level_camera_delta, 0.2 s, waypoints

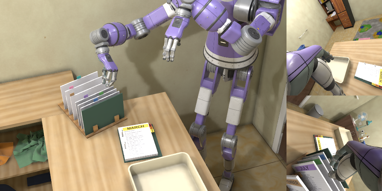R -216 1176 1587, -31 91 -29, 74 3 -68, 13, tips 15 33 125, 23 61 125, 6 61 125, -10 40 66. L 85 903 1425, 0 100 0, 49 0 87, 96, tips 15 12 123, 21 -106 124, 4 -106 125, -13 -107 122. Base. Camera 1378, -2 62 78, 100 4 0

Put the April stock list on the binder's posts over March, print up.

R476494470496524499499t500500500i501500501m499499500r500500500 L500499500500500500500 B500500500
